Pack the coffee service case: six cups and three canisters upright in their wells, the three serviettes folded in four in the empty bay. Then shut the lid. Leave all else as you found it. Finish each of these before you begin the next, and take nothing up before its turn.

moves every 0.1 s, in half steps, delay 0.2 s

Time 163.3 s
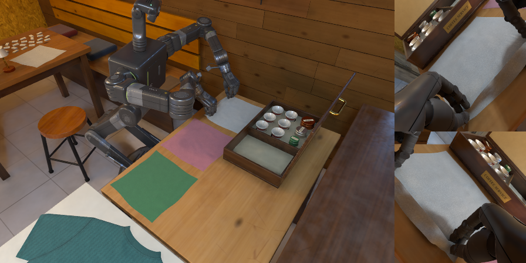C542 R510720532500600500594500466001t514534626i525549625m506550626r490540566l478539560e479656462 L539720571500600500442500581000t514463625i524448626m506449625r490460567l479461560e504656665

Rr500500497 Lt502487496i498507498m500505497r500500498l500500499
Ri493488494r500500497l500500498 Lt503476490i496512495m499511494r500500497l500500497
Rr500500497l500500498 Lt504467485i494516493m498516491r500500497
Rr500500497l500500498 Lt504467485r500500497l501500497
Rl500501498 Lr500500497
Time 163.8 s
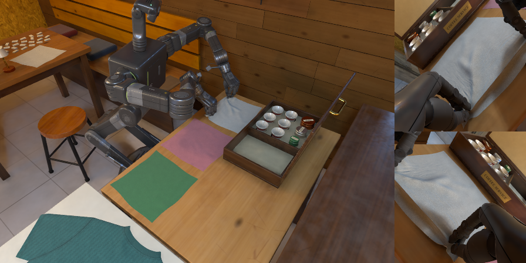C542 R510720532500600500594500466000t514535626i526546624m508550626r490540561l479540555e479656462 L539720571500600500442500581000t515462625i525452625m507450626r490460564l479461557e504656665

Rr500501497l500501498 Lr500500497l500500498
R500500496l500501498 L502498499r500500497l500500498
R504492494l500501498 L504490498r500500497l500500498
R506480490r500501499 L508476494r500499497l500499498
R508468489 L509464491l500499498
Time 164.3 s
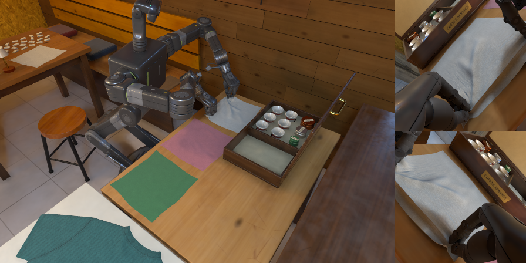C542 R510720531500600500594500466000t514536625i525546624m508550626r490541557l478541552e479656462 L539720571500600500442500581000t514462625i523452625m506451626r491460560l479461554e504656665

R509460487t504530486r499502499 L511458490
R513460485500502500500 L514460489r499499499l500499499
R517462485504506498500t503523489 L519462484499496503500l500499499
R520466481506510499500 L522466481497490504500r499499499
R523470478508512498500 L523470480495488504500r500499499l500499499e518482478
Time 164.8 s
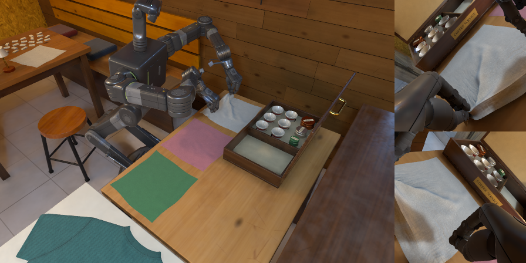C542 R514711528500600500593500464000t516546623i525544624m507547624r490543556l478542551e477651459 L543711569499600500441500581000t514461625i523452625m506451626r490459557l478459552e506653663

R524474477507512497500t499497501i499505501m499502500r500499503l501499503 L523474480495488504500r500498499
R522478481505510497500r500498506l501498505 L524476481497490504500
R520480481504510498500t501511496i497497499m499495497 L520480481497492504500
R515486486504508498500t503515493i497493497m499492495r500501498l500501498 L515486486497492504500
R510490488t502505497i499497499m499496498r500501497l501501498 L511488490
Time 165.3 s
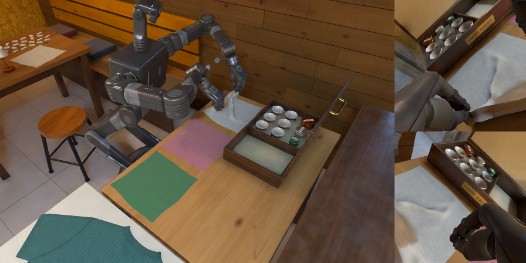C542 R520705524502600506590501456000t515546623i524549625m506551625r490541560l479540555e475649456 L549705564496600496434500575000t514461625i523452625m506451626r490457556l478458551e509650659

R505492493502502499500t501496500i500501500m499500500l501501498 L506492495498496501500
Rt500497500l500500499
Ri500501500l500500501
Rr500500501
Rt501499500r500500502
